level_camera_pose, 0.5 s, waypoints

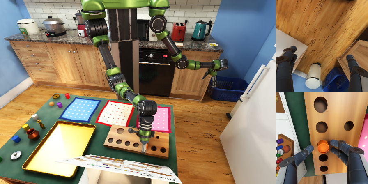R 35 686 387, 2 100 5, 15 -5 99, 44, tips 0 -31 145, 12 30 146, -12 30 147. L 691 762 1092, 0 100 0, -32 0 95, 126, tips 0 75 145, 12 -74 147, -12 -74 147. Base. Camera 1534, 0 63 78, 100 0 0
R509671347502600505515495599044t500500500i500500500m500500500 L673690523500600500468500595126t500500500i500500500m500500500 B500500500

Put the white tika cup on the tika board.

R509662347499600500516500599043t500500499 L673691523500600500468500595126
